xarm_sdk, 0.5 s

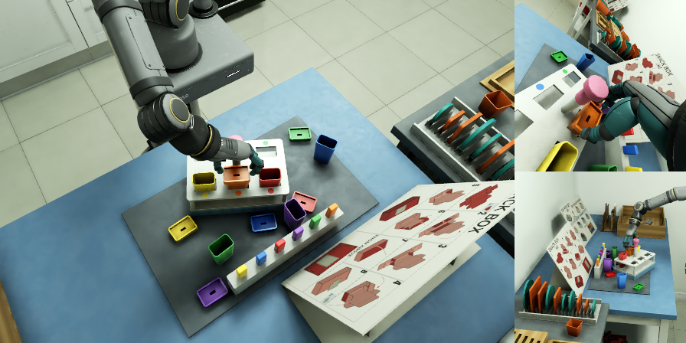R 493 -75 151, 0 0 -100, 49 87 0, 52, tips 13 7 104, 18 72 105, 3 71 105. Base. Camera 817 -258 785, -40 29 -87, 56 83 2
arm.set_servo_cartesian([492.7, -75.0, 151.0, 180.0, -0.1, 150.5])
arm.set_gripper_position(548)
arm.move_thumb(13.0, 6.9, 104.5)
arm.move_index(18.0, 71.8, 105.4)
arm.move_middle(3.1, 71.2, 105.4)
base.move(0.0, 0.0, 0.0)

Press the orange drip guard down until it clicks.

arm.set_servo_cartesian([493.4, -74.8, 151.9, 180.0, -0.1, 150.5])
arm.set_gripper_position(375)
arm.move_thumb(13.1, 14.9, 104.5)
arm.move_index(18.0, 62.2, 105.4)
arm.move_middle(3.2, 61.7, 105.4)
base.move(-0.1, 0.0, 0.0)
